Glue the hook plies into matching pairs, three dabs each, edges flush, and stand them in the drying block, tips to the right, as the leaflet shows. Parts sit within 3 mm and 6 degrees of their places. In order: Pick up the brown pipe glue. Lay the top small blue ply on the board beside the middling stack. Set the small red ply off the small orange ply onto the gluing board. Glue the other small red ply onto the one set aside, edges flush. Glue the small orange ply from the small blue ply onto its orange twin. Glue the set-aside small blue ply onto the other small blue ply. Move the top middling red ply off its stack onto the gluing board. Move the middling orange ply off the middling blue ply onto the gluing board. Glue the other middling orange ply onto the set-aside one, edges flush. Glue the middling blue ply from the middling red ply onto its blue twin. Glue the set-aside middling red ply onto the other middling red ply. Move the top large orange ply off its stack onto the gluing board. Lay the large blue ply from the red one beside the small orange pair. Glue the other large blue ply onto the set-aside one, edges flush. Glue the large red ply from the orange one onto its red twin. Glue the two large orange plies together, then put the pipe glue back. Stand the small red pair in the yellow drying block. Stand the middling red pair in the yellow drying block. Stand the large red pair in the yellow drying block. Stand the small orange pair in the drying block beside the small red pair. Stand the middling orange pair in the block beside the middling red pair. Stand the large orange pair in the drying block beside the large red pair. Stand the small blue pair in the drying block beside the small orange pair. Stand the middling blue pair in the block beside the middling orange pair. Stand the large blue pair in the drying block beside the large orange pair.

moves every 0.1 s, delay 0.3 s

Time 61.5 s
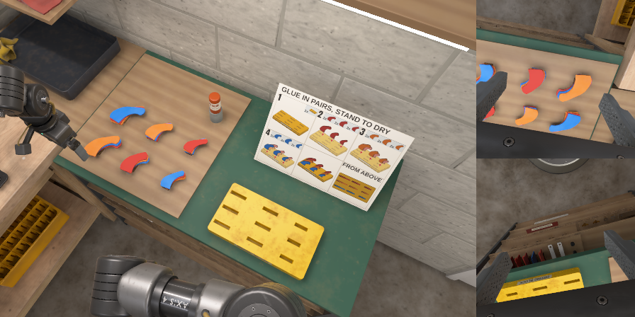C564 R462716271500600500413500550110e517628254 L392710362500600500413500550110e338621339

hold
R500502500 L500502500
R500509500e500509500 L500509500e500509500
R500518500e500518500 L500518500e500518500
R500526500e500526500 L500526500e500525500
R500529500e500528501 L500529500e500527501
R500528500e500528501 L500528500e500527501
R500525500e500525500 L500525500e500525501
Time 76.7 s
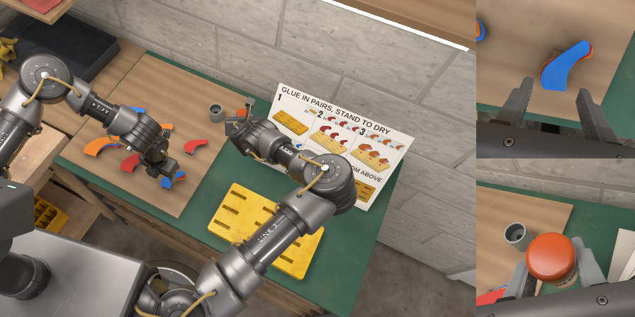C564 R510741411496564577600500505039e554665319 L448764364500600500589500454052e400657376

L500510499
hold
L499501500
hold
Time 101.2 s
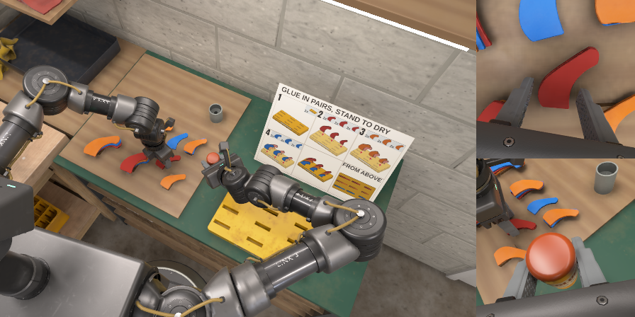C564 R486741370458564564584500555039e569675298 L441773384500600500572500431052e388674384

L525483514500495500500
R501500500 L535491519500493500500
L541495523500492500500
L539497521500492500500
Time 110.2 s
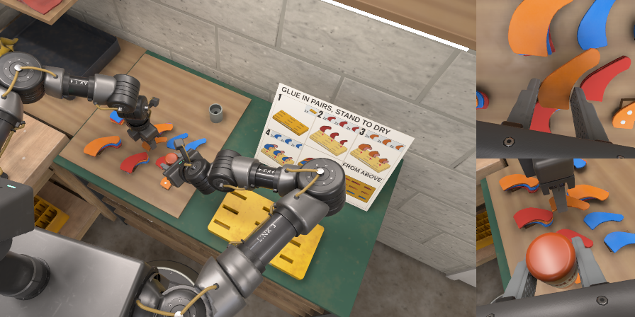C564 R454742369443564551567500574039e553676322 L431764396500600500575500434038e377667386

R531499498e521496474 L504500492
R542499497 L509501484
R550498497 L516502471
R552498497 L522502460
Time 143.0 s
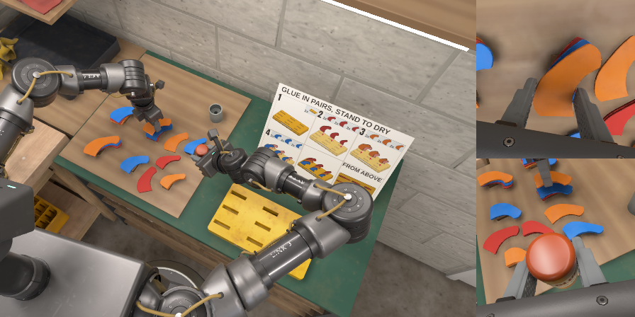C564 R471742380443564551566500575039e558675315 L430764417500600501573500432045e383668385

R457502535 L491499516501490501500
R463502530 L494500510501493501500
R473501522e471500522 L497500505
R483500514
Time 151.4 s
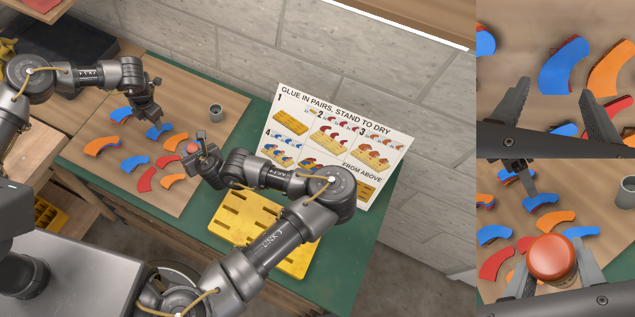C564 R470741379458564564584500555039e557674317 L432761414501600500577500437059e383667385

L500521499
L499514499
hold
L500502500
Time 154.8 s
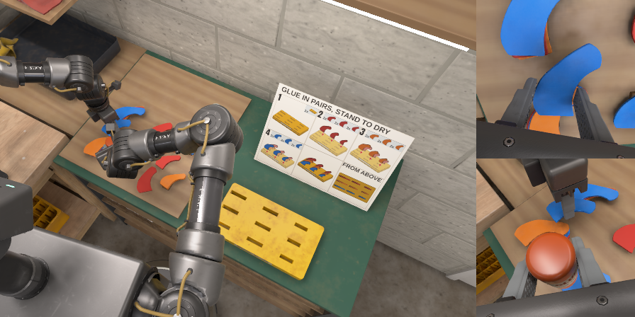C564 R408742384458564564584500555039e494669352 L396764412500600500569500428045e350663387

R500512499
R500523499
R500529499
R501524500
R501515500
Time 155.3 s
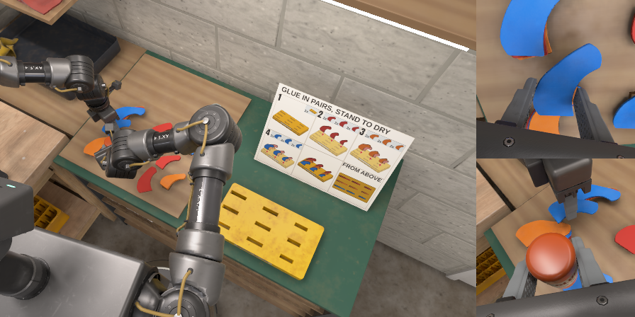C564 R407745383458565564584500555039e494674352 L396764412500600500569500428045e350663387

R501504500
R501492500e500491501
R503486502
R510489509
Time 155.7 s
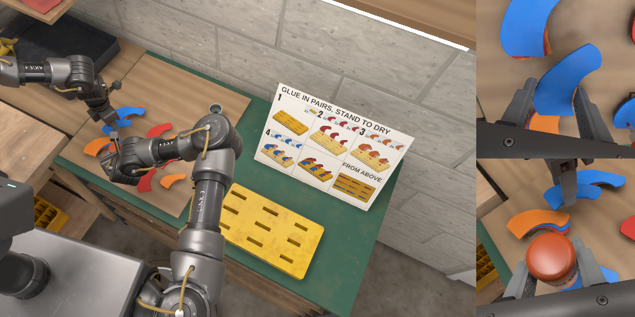C564 R408753384458564564584500555039e495679352 L396764412500600500569500428045e350663387

R516497514 L500499500
R514507512
R507512506
R501510501
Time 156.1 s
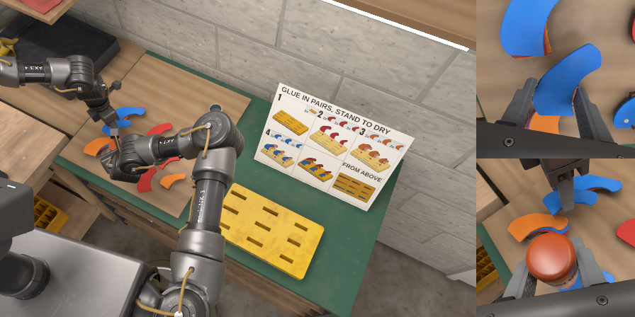C564 R410750386458564564584500555039e499676351 L396764412500600500569500428045e350663387

R500502500
R502492500
R506486500
R516489502
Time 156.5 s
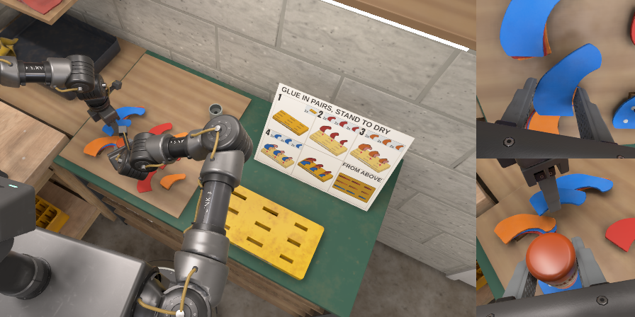C564 R413753388458564564584500555039e501679351 L396764412500600500569500428045e350663387

R524496504
R521507504
R511513502e510508498
R503511500
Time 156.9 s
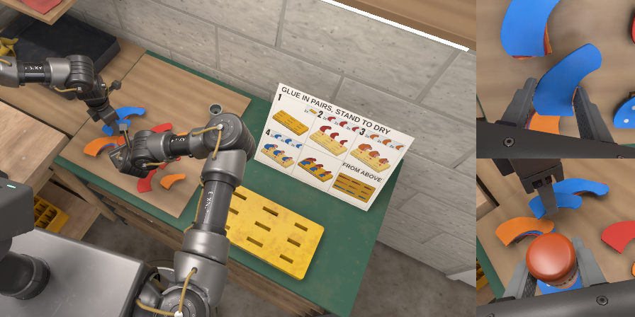C564 R417750389458564564584500555039e506676350 L396763412500600500569500428045e350663387

R500503500
R499493500
R500485499
R502477496
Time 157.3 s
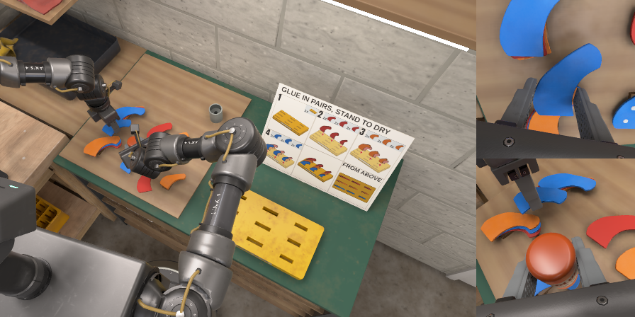C564 R421753390458564564584500555039e509678349 L396764412500600500569500428045e350663387

R503474492
R504478491
R503486492
R502494495
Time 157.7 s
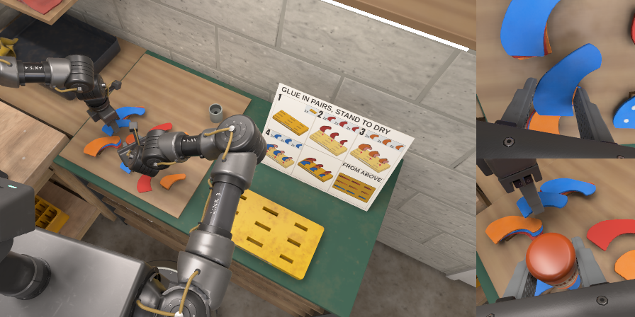C564 R421747389458564564584500555039e509672349 L396763412500600500569500428045e350663387

L500500500
hold
hold
hold
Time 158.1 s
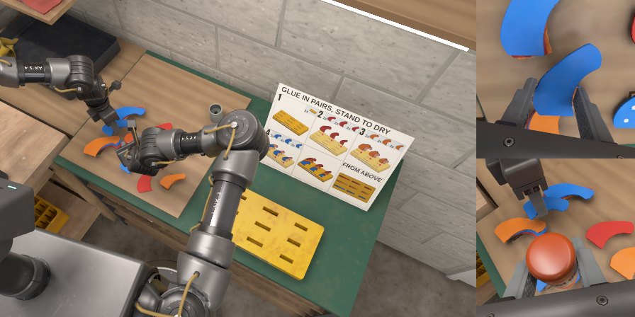C564 R422742386458564564584500555039e510669348 L396763412500600500569500428045e350663387

hold
R509499502
R521499506 L501500499
R538499511 L504500493
R551499514e548501480 L510501484
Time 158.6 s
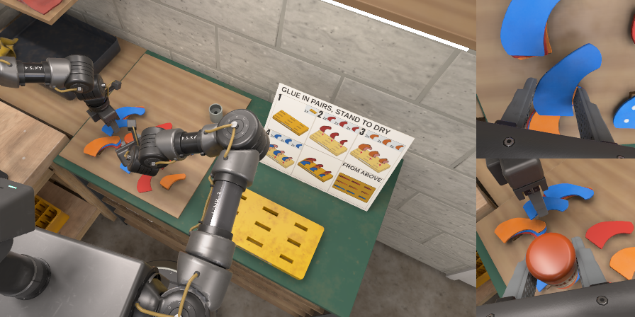C564 R423742387458564564584500555039e511669348 L396764412500600500569500428045e350663387

R559498516e553501474 L517502470
R560498516e551502471 L522502459
R556499515e544501471 L525503452
R549499514 L526504451
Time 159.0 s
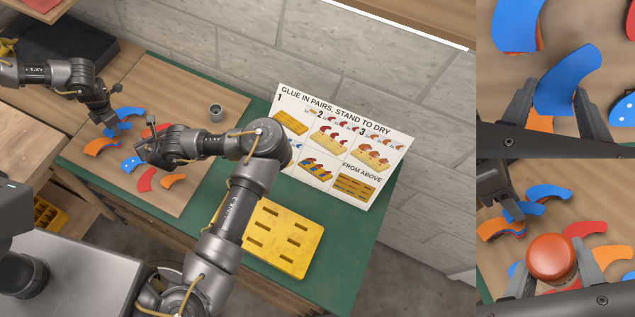C564 R441742392458564564584500555039e528669341 L400764407500600500569500428045e351663387

R536498511 L523506457
R524499507 L519508463500499500500
R511499503 L513513475
L507519486
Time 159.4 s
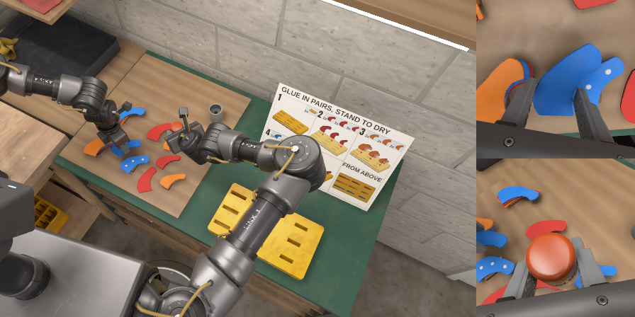C564 R460741398458564564584500555039e543670331 L410766389500600500569501428045e358665388

R500500500 L503518495499500499500e505510501
L500513499e503507500
L500506500
L499502499500500500514
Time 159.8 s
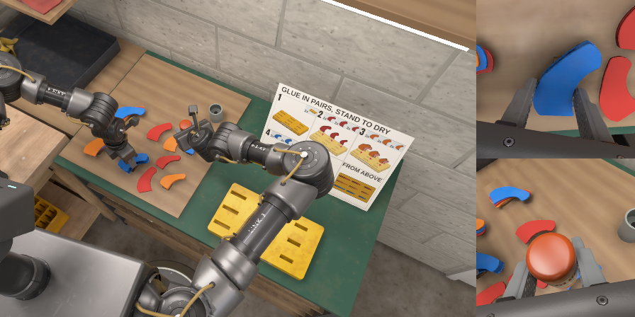C564 R463741399458564564584500555039e545670329 L414772382500600500570500429045e363669388

hold
hold
hold
L500500500
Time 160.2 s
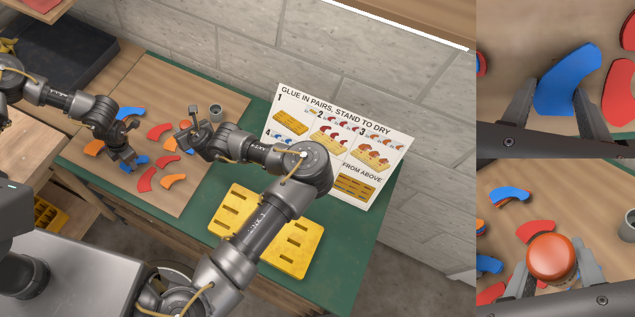C564 R463741399458564564584500555039e545670329 L414773382500600500570500429051e363670388

hold
hold
L500491500
L500483500
L501476499500498500500
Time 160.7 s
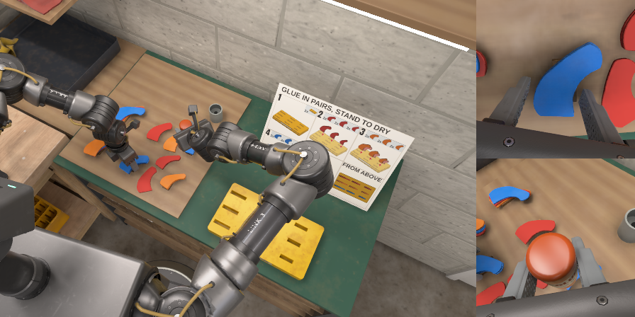C564 R463741399458564564584500555039e545670329 L414774382500600500570500429059e363670388

L503476496500496500500
L506482493500491500500
L507491489500487501500
L510497487500483500500
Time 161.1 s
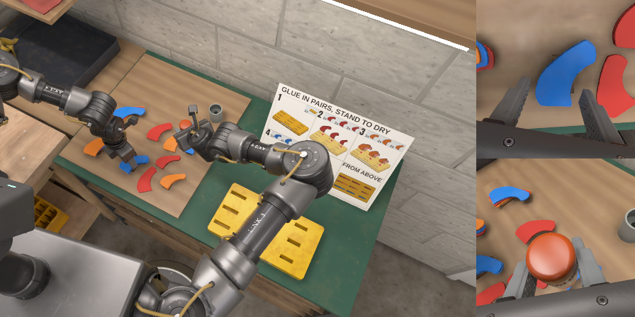C564 R463741399458564564584500555039e545670329 L414766381500600500572500430059e362665388

L511499487500481500500
L511500486500480500500
L511500485500481500500
L511500484500481500500
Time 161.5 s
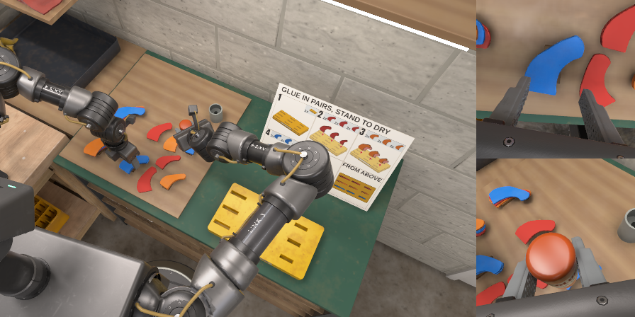C564 R463741399458564564584500555039e545670329 L418763377500600500585500447059e365664387

L511500485500481500500
L511500486500480500500
L511500486500481500500e514501498
L510500487500483500500e515500497
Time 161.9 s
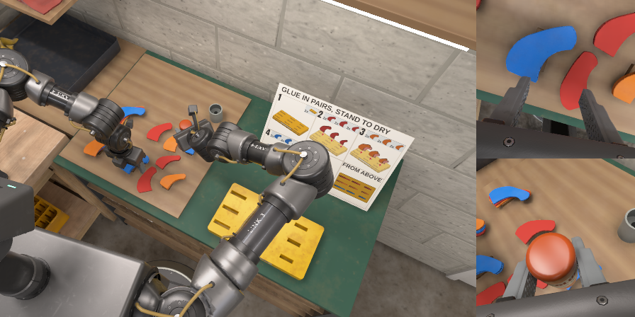C564 R463741399458564564584500555039e545670329 L422763371500600500596500472059e371666387

L508500488500486500500
L505500492500490500500
L503500495500493500500
L502500498
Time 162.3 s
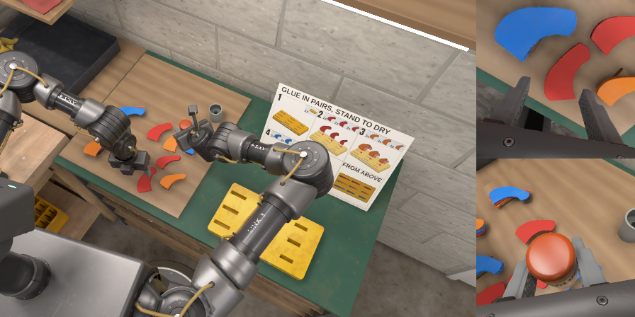C564 R463741399458564564584500555039e545670329 L426763366500600500600500495059e376667386

hold
hold
hold
L500509499
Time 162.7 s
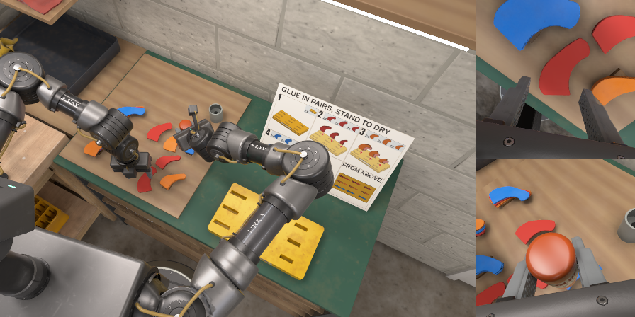C564 R463741399458564564584500555039e545670329 L427763365500600500600500501059e378667386

L500519499
L499527499
L500527500
L500522500
L500515499
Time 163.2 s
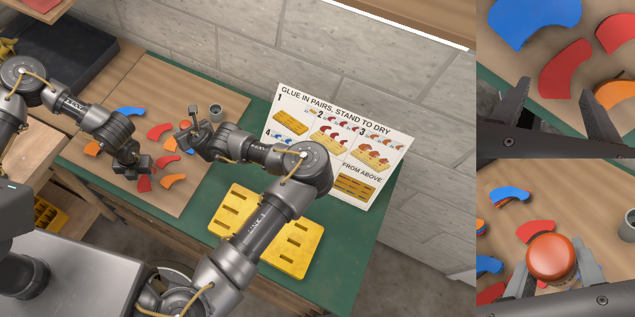C564 R463741399458564564584500555039e545670329 L427770364500600500600500501059e378672386

L500507500
hold
hold
L500500500500500500481
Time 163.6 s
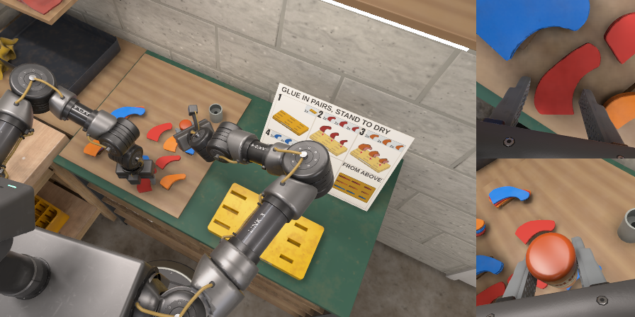C564 R463741399458564564584500555039e545670329 L427777365500600500600500501059e379678386

hold
hold
hold
hold
hold
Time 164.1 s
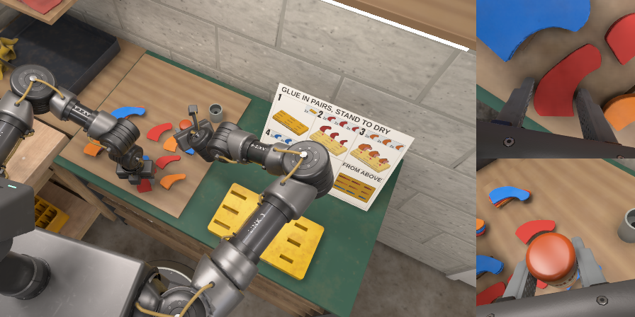C564 R463741399458564564584500555039e545670329 L427777365500600500600500501045e379678386

L499500499500500500493
L499500499500500500504
hold
L500500500
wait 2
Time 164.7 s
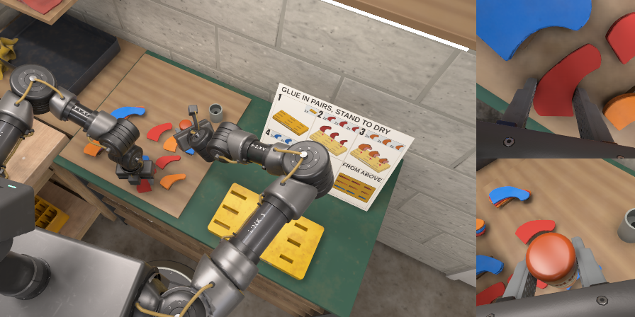C564 R463741399458564564584500555039e545670329 L427777364500600500600500501045e379678386

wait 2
L500491500
L500482500
L499471503
L497468507
L491473517499502500500e482474502
L486482528499503500500
L480489540500505500500
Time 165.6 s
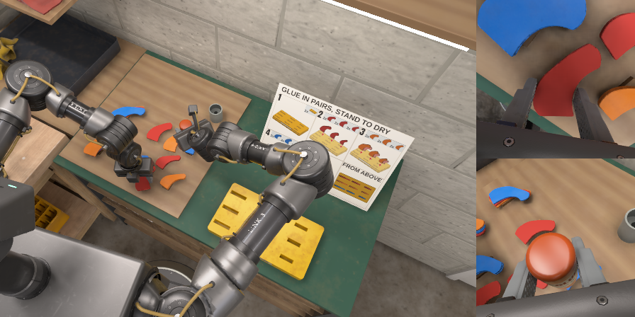C564 R463741399458564564584500555039e545670329 L427769365500600500600500501045e377671386

R498500501 L477492548500505500500
R491500504 L475493552500506500500
R482499507 L475494551500506500500
R468500514 L475493551501506500500
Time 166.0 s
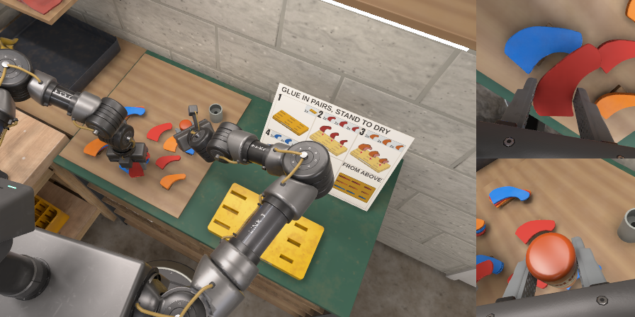C564 R463741399458564564584500555039e545670329 L421762377500600500600500496045e366664387

R456500519 L475494552501505500500
R448501522e452500531 L475494551501506500500
R447500523e449499529 L475494550500506500500
R451500521 L479494544501505500500
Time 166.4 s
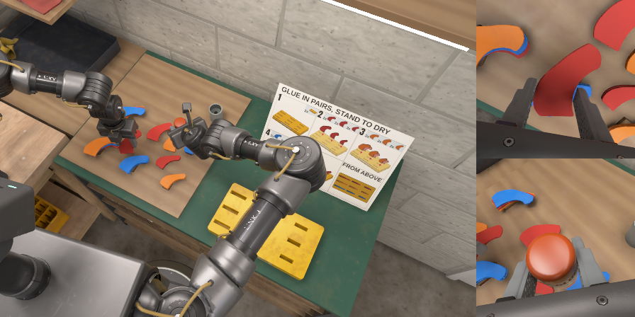C564 R455742403458564564584500555039e535671337 L411759397500600500599500488045e356663387

R457499518 L482494538501504500500
R470500513 L487496527501503500500
R481499508 L492497518
R491499503 L497498508
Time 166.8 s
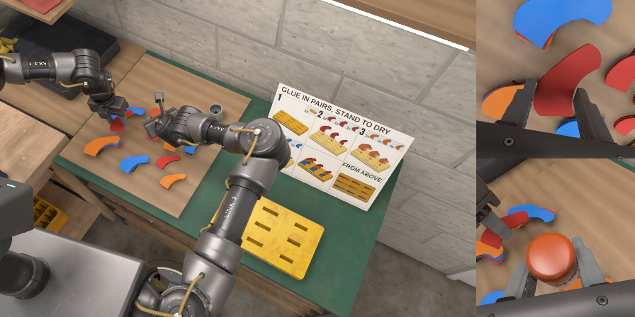C564 R434742411458565564583500555039e516671347 L401757416500600500598499481045e354661387

R497499501 L500499502500501501500
hold
hold
hold
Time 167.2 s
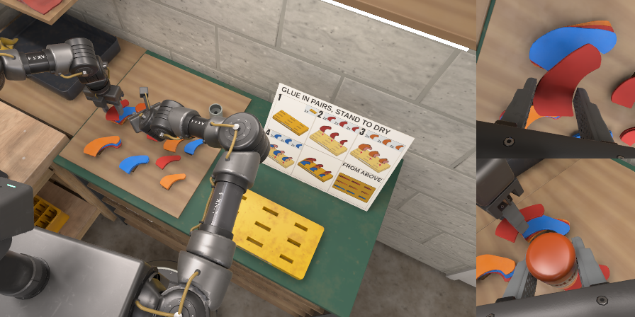C564 R427742414458564564584500555039e511672348 L398756423500600500598499479045e354661387

R499512499
R499524499
R500529499 L500499500
R501525500
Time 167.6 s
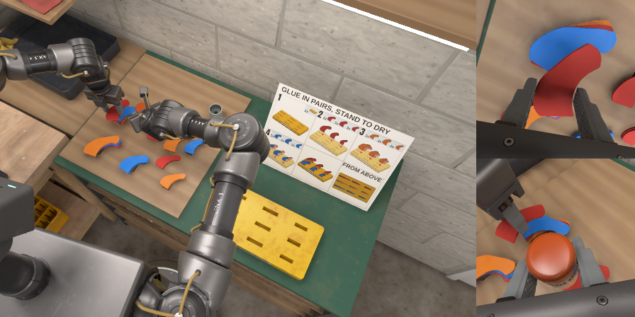C564 R427742415458564564584500555039e510673348 L398756423500600500598500478045e355661387

R501515500
R500504499
R501492501
R503485503
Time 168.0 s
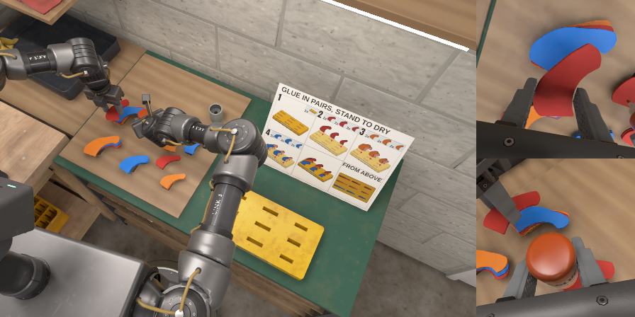C564 R427753415458564564584500555039e510681349 L398756423500600500598500478045e355661387

R508488511
R511496517e502497500
R510507514e499502500
R505512507 L500500500
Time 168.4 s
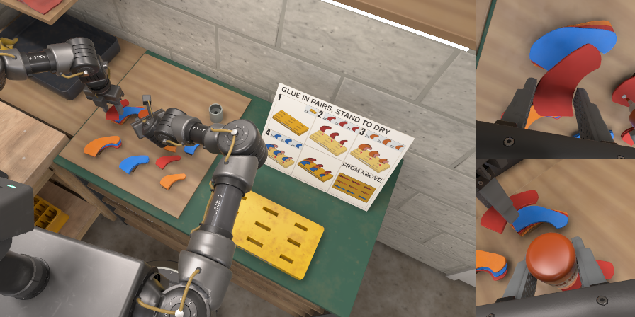C564 R427750415458564564584500555039e510678349 L398756423500600500598500478045e355661387

R501510501
R500504500
R502492500
R505485502
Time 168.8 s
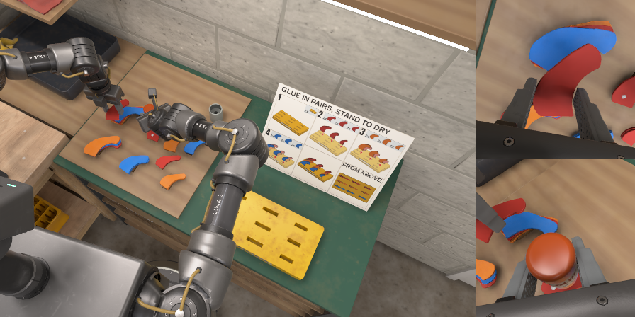C564 R431753420458564564584500555039e510680349 L398756423500600499598500478045e355661387

R515488506
R522497510
R520507509
R510513505
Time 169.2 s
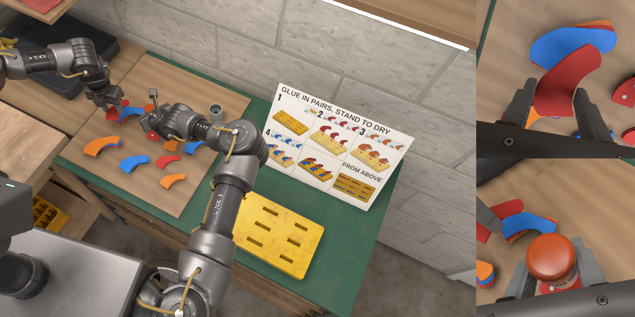C564 R432750421458564564584500555039e512678348 L398756423500600500598500478045e355661387

R502511501
R499503499
R499492499
R501485499
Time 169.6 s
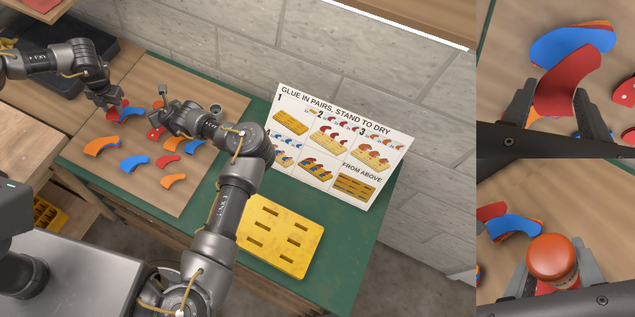C564 R438753424458564564584500555039e514681347 L398756423500600500598500478045e355661387

R504477498
R507475497
R509478496
R508485496
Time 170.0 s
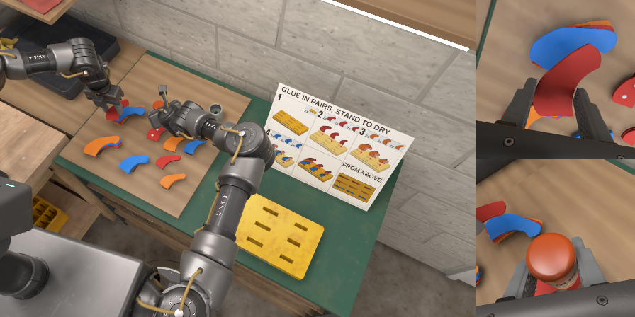C564 R438750424458564564584500555039e515677347 L398756423500600500598500478045e355661387

R505493497
hold
hold
R505499495500499500500 L505502498500501500500
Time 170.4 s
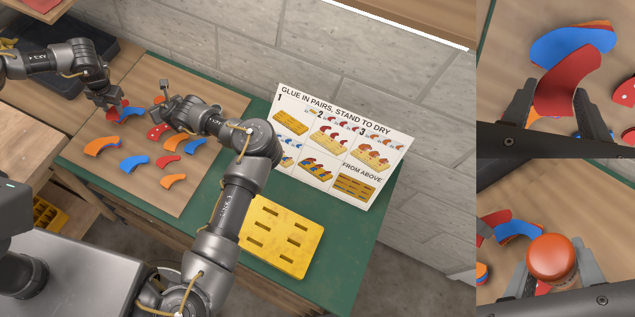C564 R441742422458564564584500555039e519673345 L398756423500600500598500478045e355661387

R511499487500497500500 L512503496500503500500
R521499477500493500500 L523506493500506500500
R529499468500490500500e538493479 L533508490501509500500
R535498462500489500500 L542512487501512500500e535505498
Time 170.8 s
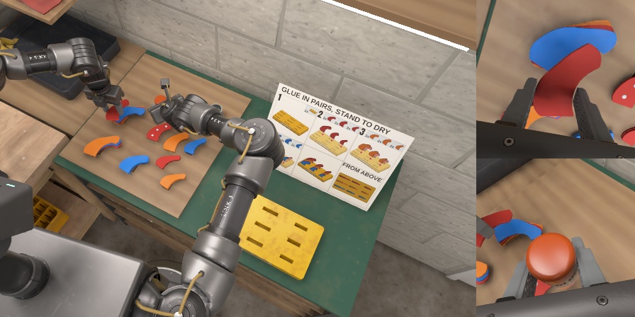C564 R442742421458564564583500556039e522672344 L399757422500600499597500477045e356662387

R536498459500488500500 L547513486500514500500
R532498463500489500500 L546512487500513500500
R527499469500491500500 L542513487500512499500
R519499478500493500500 L534514490500510499500
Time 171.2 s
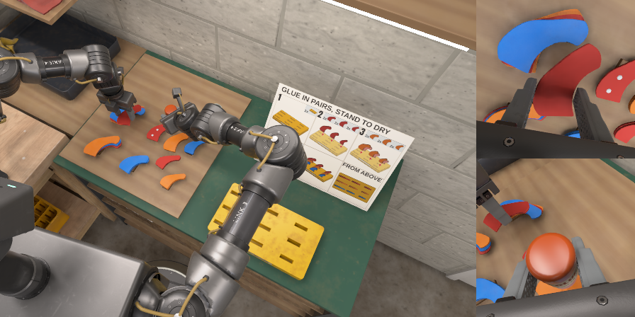C564 R454742409450564558576500566039e538670335 L413760419499600500593501464045e370664387

R511500486 L526516492500508499500
R505500493500498500500 L516518495500505500500
L508520497
L503516499
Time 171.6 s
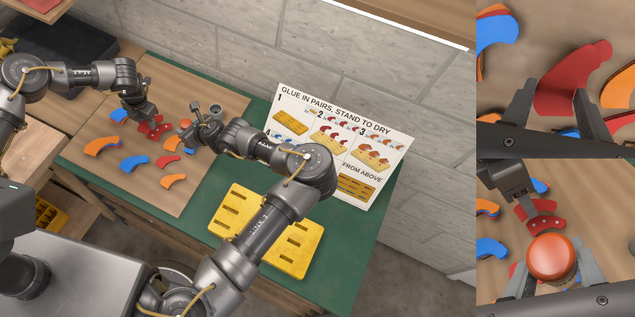C564 R464741398444564552568500574039e548670326 L429766414500600500587500450045e383669385

L501511500
L500505500
L499502500501501500514
hold
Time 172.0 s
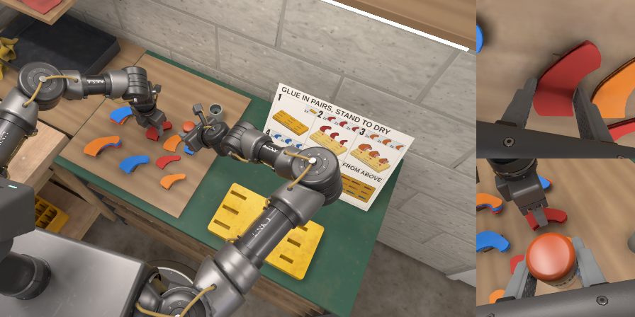C564 R465741397443564551567500574039e549670326 L432773413500600499585500448045e386674384

L499501500500500500500
L500500500
hold
hold
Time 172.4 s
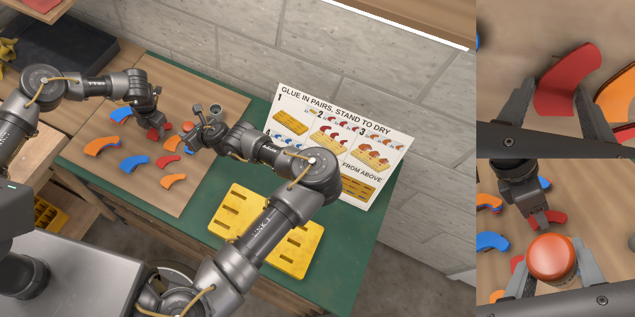C564 R465741397443564551567499574039e549670326 L432774413500600500585500447059e386674384

L500490499
L499481499
L493474499500501500500
L484475496500503500500
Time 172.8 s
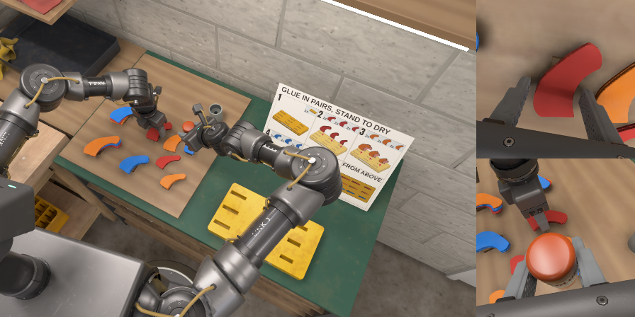C564 R465741397443564551567500574039e549670326 L432774413500600500585500447059e386673384

L469481492500505500500
L455489488500507500500
L445494486500509500500
L443495485499510500500e444485503
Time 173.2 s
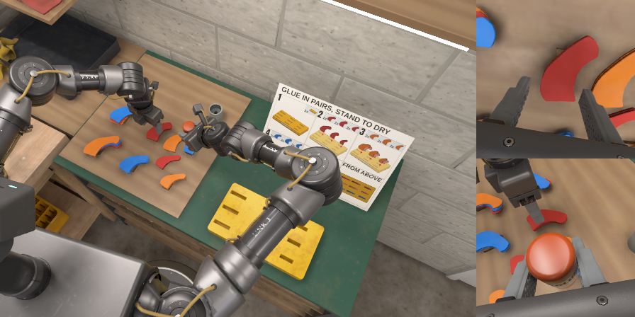C564 R465741397443564551567500574039e549670326 L428764412500600500584500445059e378665386

L442496484499510500500e445485499
L443496484500509500500
L449497485500508500500
L456496488499507500500e454502494
